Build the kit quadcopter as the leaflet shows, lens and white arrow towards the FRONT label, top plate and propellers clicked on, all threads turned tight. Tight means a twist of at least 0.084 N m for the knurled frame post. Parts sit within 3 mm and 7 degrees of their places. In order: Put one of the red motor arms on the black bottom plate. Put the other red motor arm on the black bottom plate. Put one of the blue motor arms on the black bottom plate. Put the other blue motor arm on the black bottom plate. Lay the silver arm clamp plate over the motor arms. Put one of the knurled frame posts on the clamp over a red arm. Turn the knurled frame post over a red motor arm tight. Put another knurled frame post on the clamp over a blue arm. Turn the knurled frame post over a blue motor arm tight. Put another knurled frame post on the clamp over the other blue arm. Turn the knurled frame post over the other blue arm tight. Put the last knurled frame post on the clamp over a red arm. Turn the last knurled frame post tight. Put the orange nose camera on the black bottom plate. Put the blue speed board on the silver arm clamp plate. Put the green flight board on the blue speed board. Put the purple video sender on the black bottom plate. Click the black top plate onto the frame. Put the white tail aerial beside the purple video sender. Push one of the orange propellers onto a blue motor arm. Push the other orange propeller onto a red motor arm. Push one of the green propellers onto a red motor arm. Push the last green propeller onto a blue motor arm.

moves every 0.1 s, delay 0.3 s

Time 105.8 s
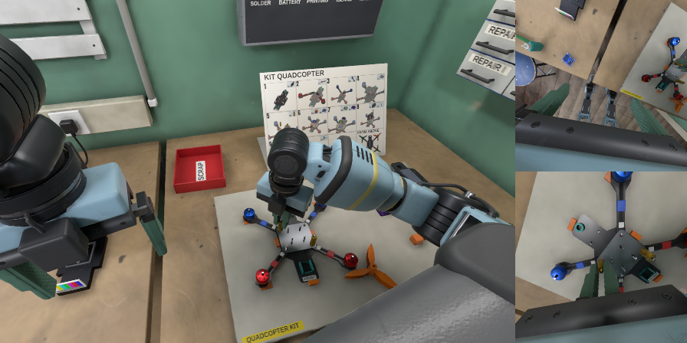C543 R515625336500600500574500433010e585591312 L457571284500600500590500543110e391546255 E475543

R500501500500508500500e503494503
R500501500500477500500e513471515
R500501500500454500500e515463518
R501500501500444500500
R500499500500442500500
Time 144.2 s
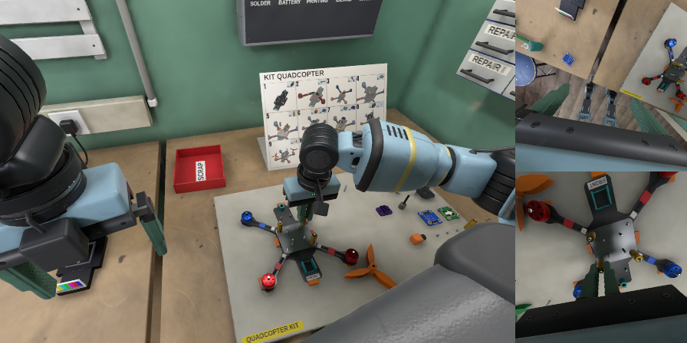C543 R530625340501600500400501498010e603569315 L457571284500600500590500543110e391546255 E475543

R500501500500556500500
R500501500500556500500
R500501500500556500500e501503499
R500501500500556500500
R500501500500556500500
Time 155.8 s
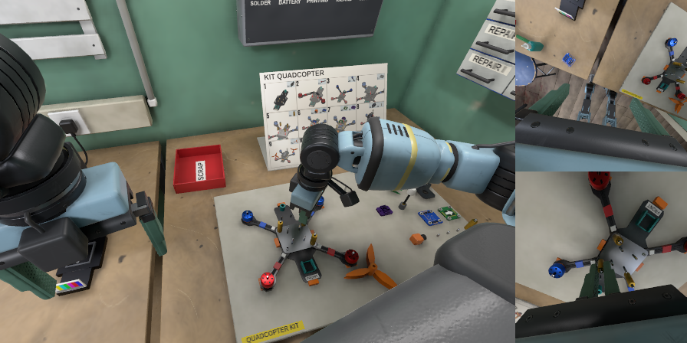C543 R530625340500600500447500415010e603566316 L457571284500600500590500543110e391546255 E475543

R500500500501548500500
R500500500501557500500
R500500500500558500500
R500500500500558500500e500502499
R500500500500558500500
R500500500500558500500
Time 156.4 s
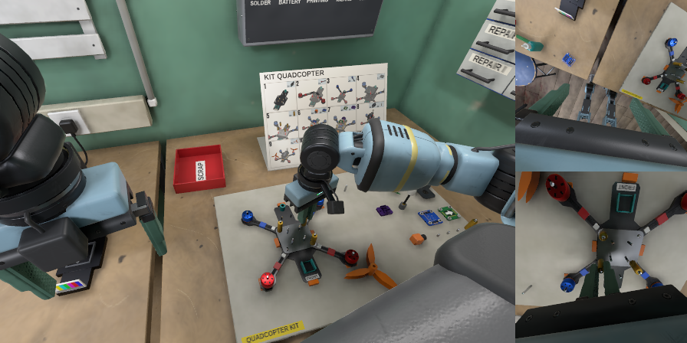C543 R530625340500600500406500466010e603569315 L457571284500600500590500543110e391546255 E475543

R500500500500558500500
R500500500500558500500
R500500500500558500500e500503499
R500500500500558500500
R500500500501558500500
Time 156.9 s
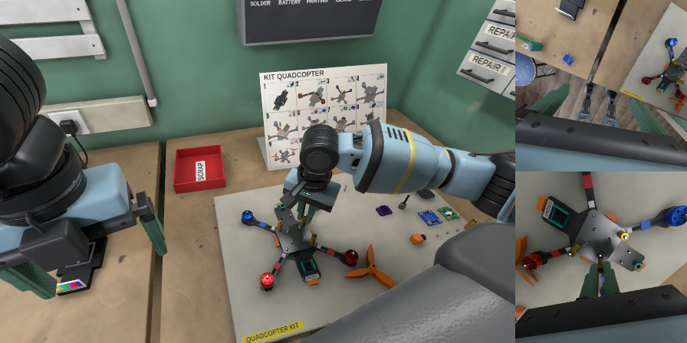C543 R530625340501600500426500567010e603571314 L457571284500600500590500543110e391546255 E475543

R500500500501559500500
R500500500500559501500
R500500500500558501500e500504499
R500500500500558500500
R500500500500558500500
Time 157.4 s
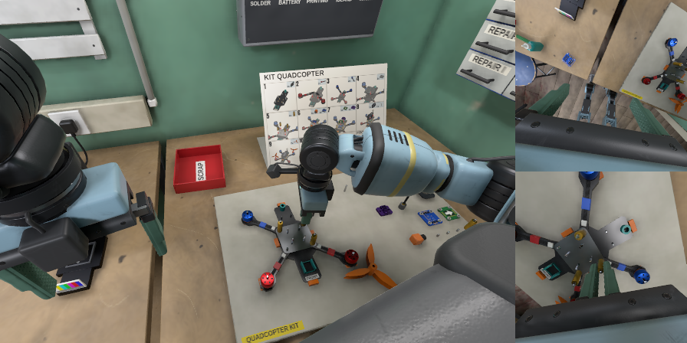C543 R530625340501600500525500597010e602574313 L457571284500600500590500543110e391546255 E475543

R500500500500558500500
R500500500500558500500
R500500500500558500500
R500500500500558500500e499505498
R500500500500558500500
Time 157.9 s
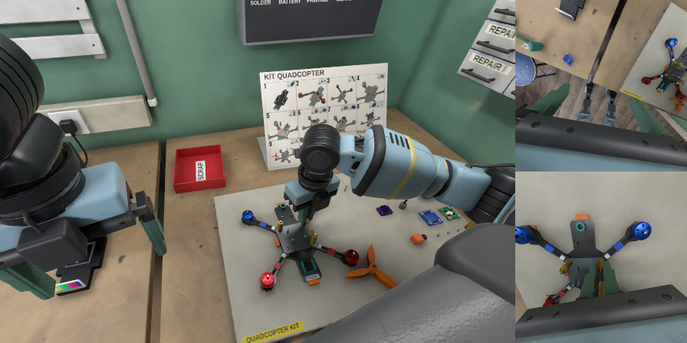C543 R530625340500600500597500524010e602577312 L457571283500600500590500543110e391546255 E475543

R500500500500558500500
R500500500500558500500
R500500500500559500500
R500500500500555500510e498507497
R500500500500534500508
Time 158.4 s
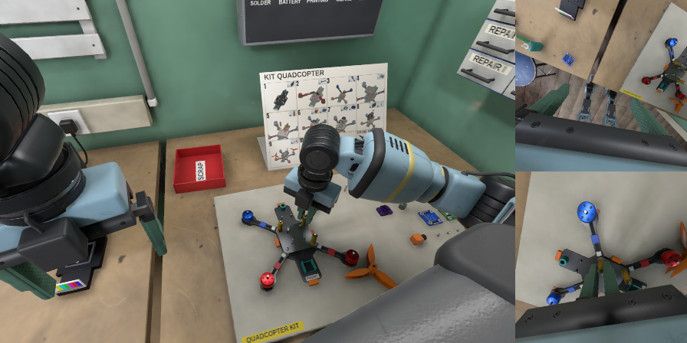C543 R530625340500600500567500426010e601582311 L457571283500600500590500543110e391546255 E475543

R500500500500512500500
hold
R500500500500496500500
R500500500500476500500
R500500500500454500500
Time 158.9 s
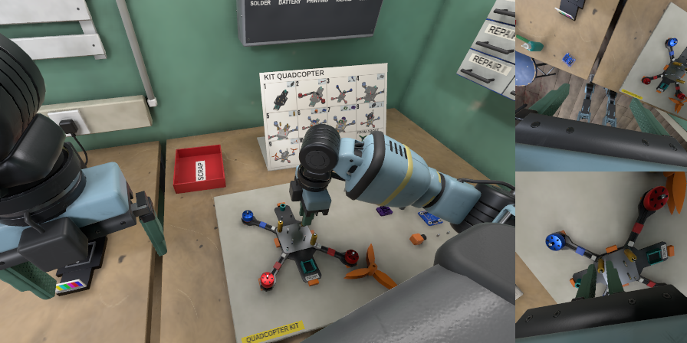C543 R530625340500600500510500401018e600584310 L457571284500600500590500543110e391546255 E475543

R500500500500444500500
R500500500500442500500
R500500500500442500500
R500500500500442500500e504489503
R500500500500442500500
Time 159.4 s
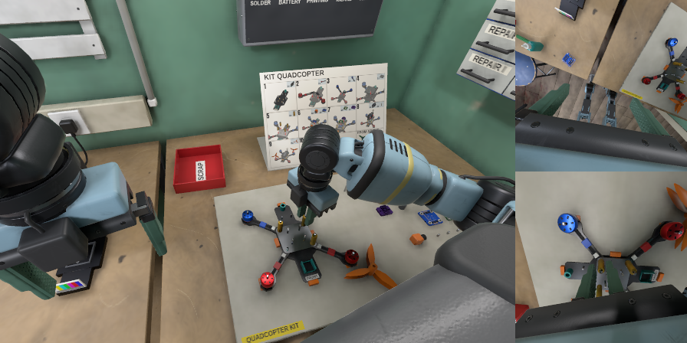C543 R530625340501600500570500428018e601581311 L457571284500600500590500543110e391546255 E475543

R500500500500442500500
R500500500500442500500
R500499500500442500500
R500499500500441500500
R500500500500441499500
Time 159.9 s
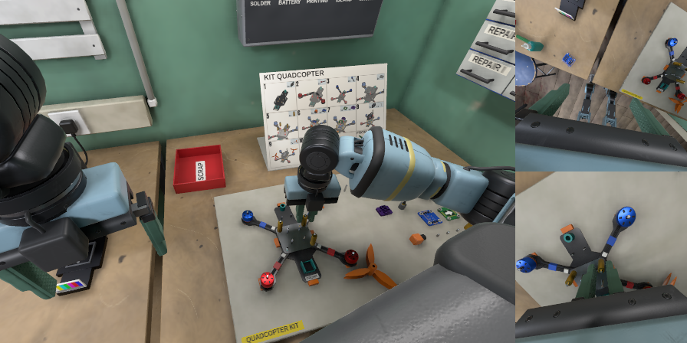C543 R530625340500600500596500528018e602577313 L457571284500600500590500543110e391546255 E475543

R500500500500442499500e501491503
R500500500500442500500
R500500500500442500500
R500501500500442500500
R500500500500442500500
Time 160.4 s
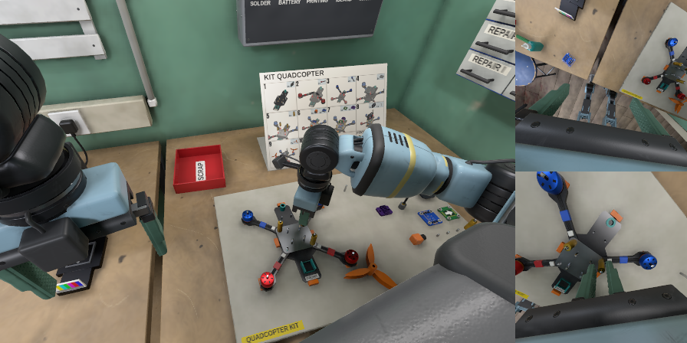C543 R530625340501600500520500598018e603573314 L456571284500600500590500543110e391546255 E475543

R501499500500442500500
R500500500500442500500
R500500500500442500500
R500500500500442499500e500493503
R500500500500442500500
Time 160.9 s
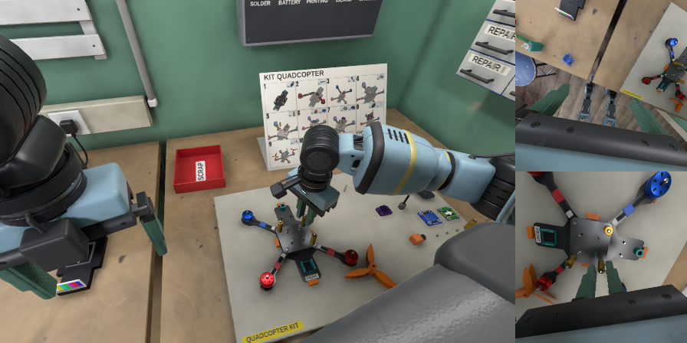C543 R530625340500600500423500564018e603571314 L456571284500600500590500543110e391546255 E475543

R500500500500442500500
R500500500500442500500
R500499500500442500500
R500500500500445500481
R500500500500465500500
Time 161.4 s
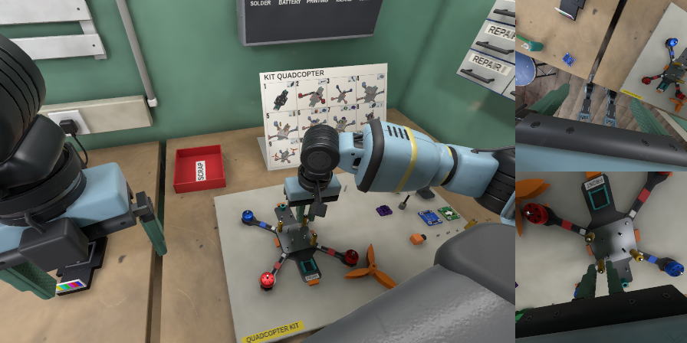C543 R530625340500600500407500463018e603568315 L457571284500600500590500543110e391546255 E475543

R500500500
hold
R500500500500500500500
hold
hold
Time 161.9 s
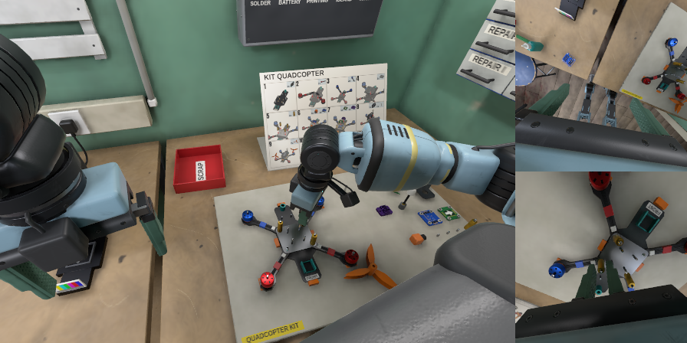C543 R530625340500600500447500415016e603567316 L457571284500600500590500543110e391546255 E475543

hold
R500500500500524500500e500498501
R500500500500548500500
R500500500500557500500
R500500500500558500500
R500500500500559500500
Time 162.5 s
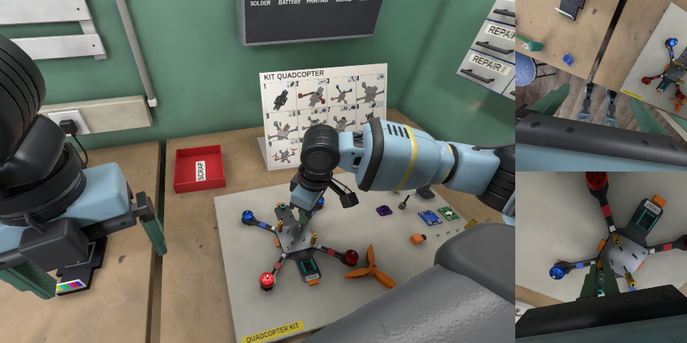C543 R530625340500600500429500430010e603567316 L457571283500600500590500543110e391546255 E475543

R500500500500558500500
R500500500500558500500
R500500500500558500500e500502499
R500500500500558500500
R500500500500559500500
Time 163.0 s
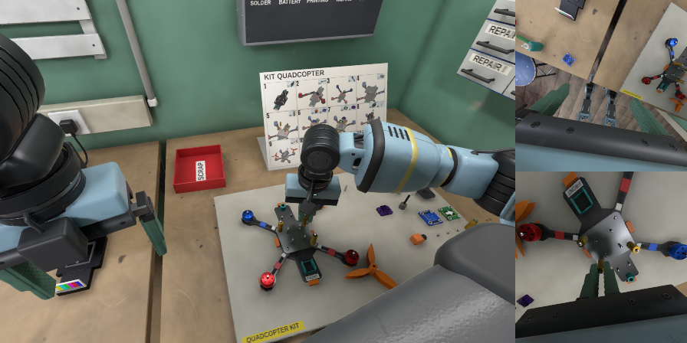C543 R530625340500600500404500530010e603570315 L457571283500600500590500543110e391546255 E475543

R500500500500559500500
R500500500500558500500
R500500500500558500500
R500500500500558500500e500503499
R500500500500558500500
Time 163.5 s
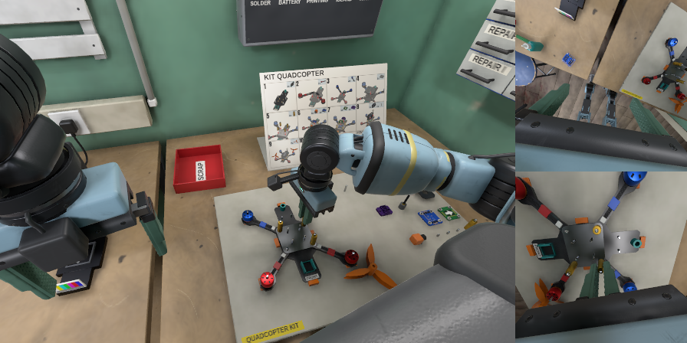C543 R530625340500600500482500598010e603573314 L457571284500600500590500543110e391546255 E475543

R500500500500558500500
R500500500500558500500
R500500500500558500500
R500500500500558500500
R500500500500558500500e500505498
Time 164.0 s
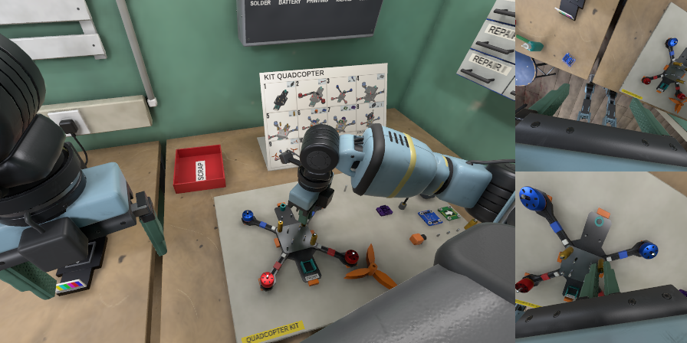C543 R530625340500600500578500563010e602576313 L457571284500600500590500543110e391546255 E475543

R500500500500559500500
R500500500500559500500
R500500500501558500500
R500500500501558500500
R500500500500558500500e498507497
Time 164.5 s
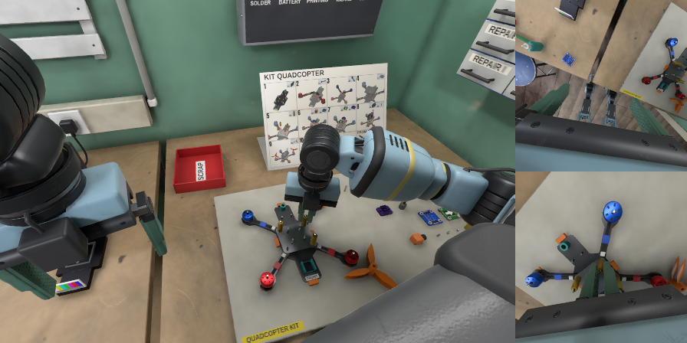C543 R530625340500600500592500460010e601580312 L457571284500600500590500543110e391546255 E475543

R500500500500554500510
R500500500500534500508
R500500500500513500500
R500500500
R500500499500496500500
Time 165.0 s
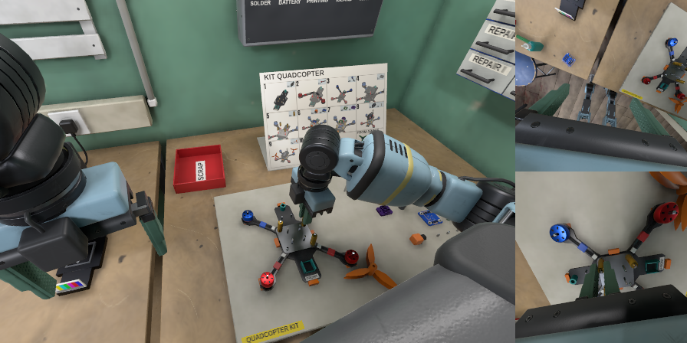C543 R530625340501600500515500401020e600584310 L457571284500600500590500543110e391546255 E475543

R500500500500475500500
R500500500500454500500
R500500500500444500500
R500500500500442500500
R500500500500442500500e503489504
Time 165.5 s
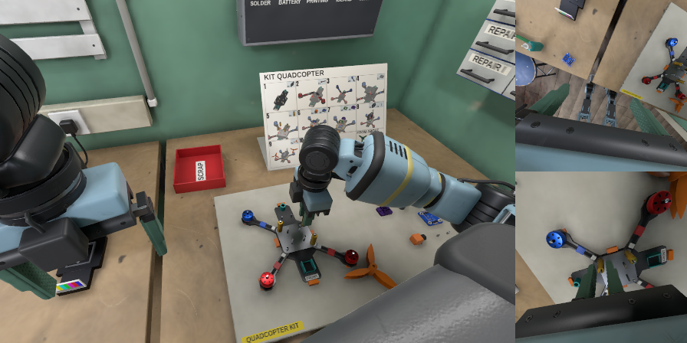C543 R530625340501600500534500406018e600582311 L457571284500600500590500543110e391546255 E475543

R500500500500442500500
R500499500500442500500
R500500500500442499500
R500500500500442500500
R500500500499442500500
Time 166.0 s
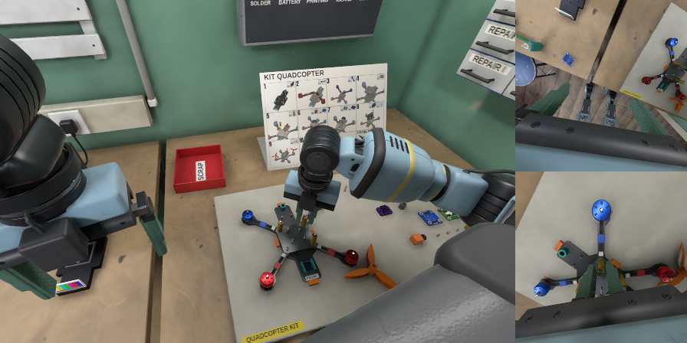C543 R530625340500600501599500485018e602578312 L457571284500600500590500543110e391546255 E475543

R500499500500442499500
R500500500500442499500e501491503
R500500500500441500500
R500500500500442500500
R500500500500442500500
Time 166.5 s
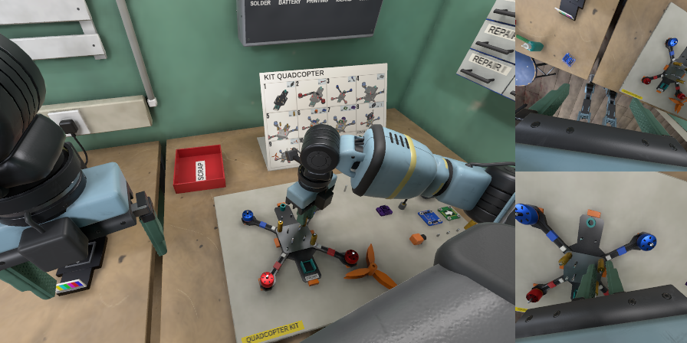C543 R530625340501600500560499580018e602574313 L457571284500600500590500543110e391546255 E475543

R500500500500442500500
R500500500500442500500
R500500500500442500500
R500500500500442500500e501492503
R500500500500442500500
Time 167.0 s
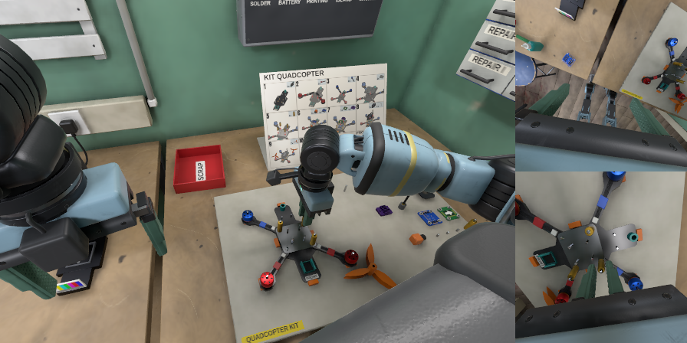C543 R530625340500600500458500591018e603572314 L456571284500600500590500543110e391546255 E475543

R500499500500441500500
R500499500500441500500
R500500500500442500500
R500500500500442500500
R500500500500442500500
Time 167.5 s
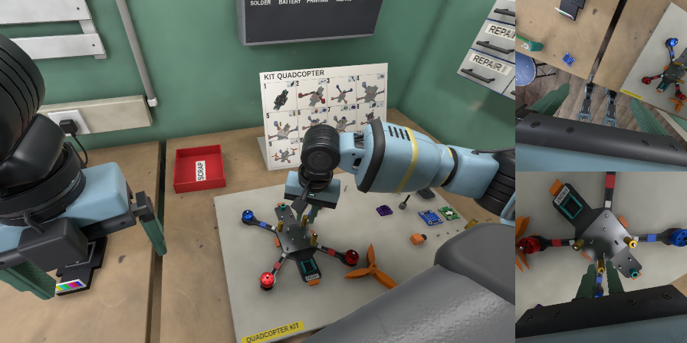C543 R530625340500600500400500505018e603568315 L457571283500600500590500543110e391546255 E475543

R500500500500446500481e501493502
R500500500500466500500
R500500501501487500500
R500500500
hold
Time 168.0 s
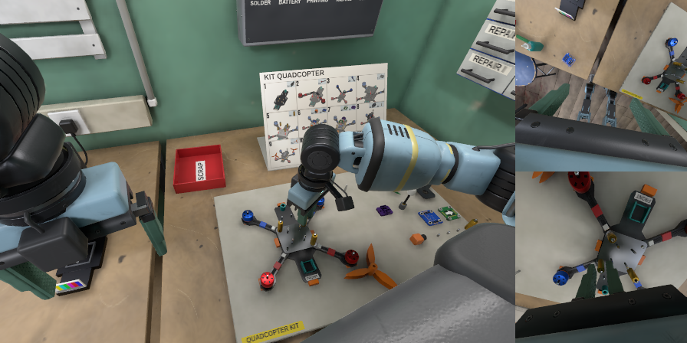C543 R530625340500600500443500418012e603566316 L457571283500600500590500543110e391546255 E475543

R500500500500501500500
hold
hold
R500500500500523500500
R500500500500546500500
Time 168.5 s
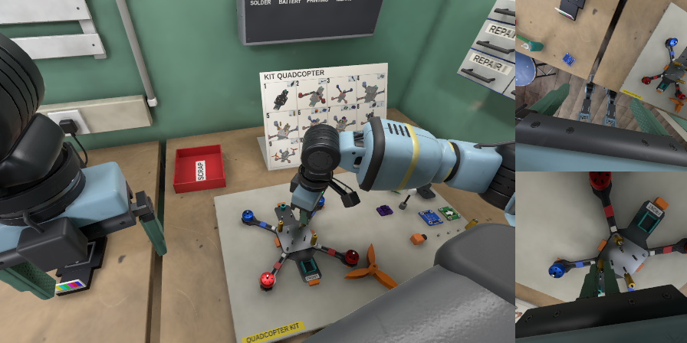C543 R530625340500600500447500415011e604566316 L457571283500600500590500543110e391546255 E475543

R500500500500554500500
R500500500500555500500
R500500500500555500500
R500500500500555501500
R500500500500556501500e500501499
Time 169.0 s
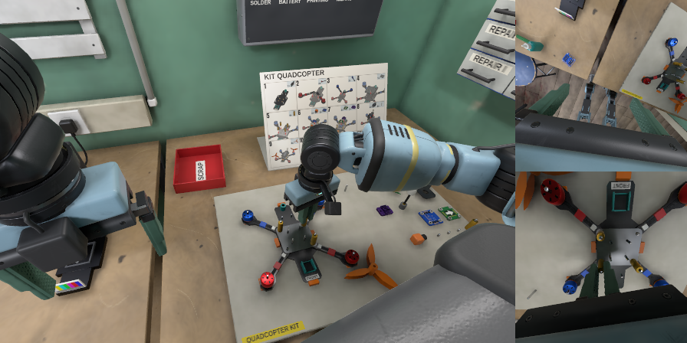C543 R530625340501600500404501473011e603568315 L457571283500600500590500543110e391546255 E475543

R500500500500556500500
R500500500500555500500
R500500500500555500500
R500500500500555500500
R500500500500555500500
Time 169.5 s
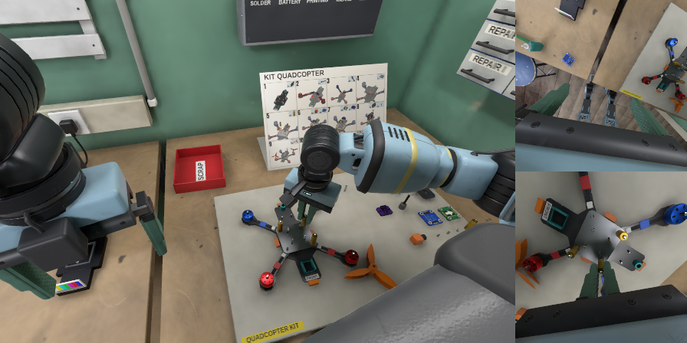C543 R530625340500600500427500569011e603570315 L457571284500600500590500543110e391546255 E475543

R501500500500555500500
R501500500500555500500e500503499
R500500500500556500500
R500500500500556500500
R500500500500555500500
